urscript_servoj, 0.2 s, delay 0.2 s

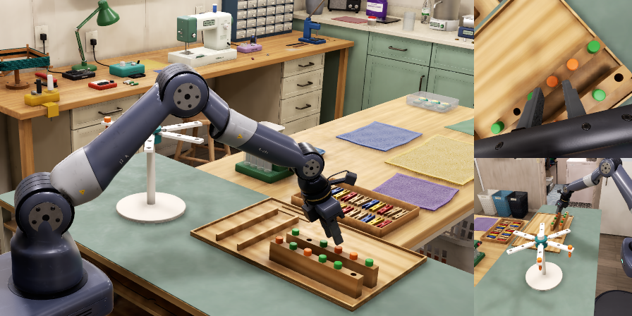R joints 31 56 61 5 39 -9, 638 -331 106, 39 -17 -91, -43 -91 -1, 30. Torso joints 581. Base. Camera -689 -1161 869, 71 61 -35, 66 -75 4
servoj([0.5376, 0.9743, 1.0590, 0.0823, 0.6758, -0.1489])
rq_move(186)
set_torso([0.581])
set_base([0.000, 0.000, 0.0000])

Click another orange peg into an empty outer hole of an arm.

servoj([0.5343, 0.9870, 1.0508, 0.0806, 0.6711, -0.1452])
set_base([0.000, 0.000, 0.0001])
